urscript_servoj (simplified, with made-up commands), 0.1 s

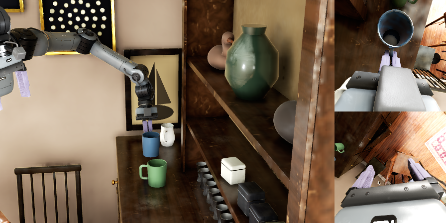R joints -18 135 47 124 -70 42 -13, 389 -241 511, 9 8 -99, -9 -99 -8, 94. L joints 66 82 -99 73 -43 32 32, 420 578 116, 27 -41 -87, -83 -56 0, 10. Torso joints 687. Base. Camera 1229 -1198 873, -36 88 -31, 93 37 0
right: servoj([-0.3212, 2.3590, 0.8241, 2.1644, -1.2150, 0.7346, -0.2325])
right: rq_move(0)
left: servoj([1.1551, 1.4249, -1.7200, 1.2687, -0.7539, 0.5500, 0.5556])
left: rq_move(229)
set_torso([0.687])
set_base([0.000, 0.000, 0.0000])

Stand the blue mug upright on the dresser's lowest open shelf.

left: servoj([1.1903, 1.5206, -1.6481, 1.4691, -0.7771, 0.4365, 0.7300])
left: rq_move(254)
set_base([0.000, 0.000, -0.0004])
